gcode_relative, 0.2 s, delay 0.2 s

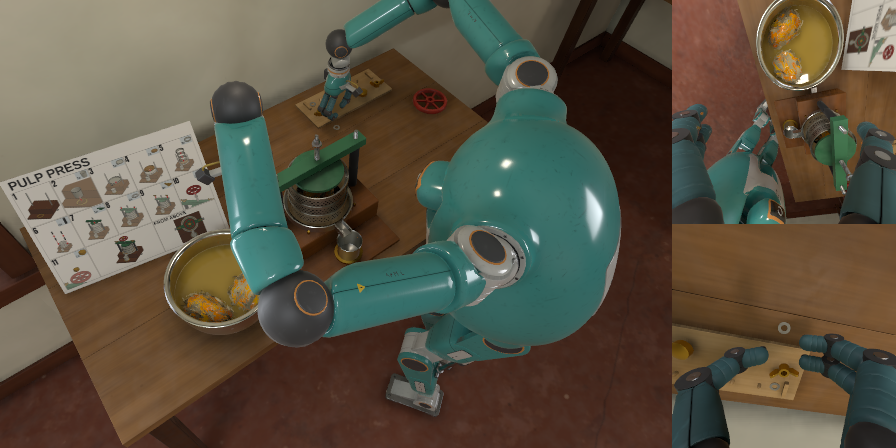R 525 -342 66, 0 0 -100, 26 97 0, 30, tips 0 -24 129, 12 23 130, -12 23 130. L 440 247 377, 0 0 -100, 71 -70 0, 126, tips 0 88 137, 12 -87 139, -12 -87 139. Base. Camera 108 682 1104, 21 -52 -83, -92 -40 2

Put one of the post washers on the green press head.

T1 G91 G1 X-0.4 Y-0.5 Z-23.3 A0.0 B0.0 C0.0 S30.0
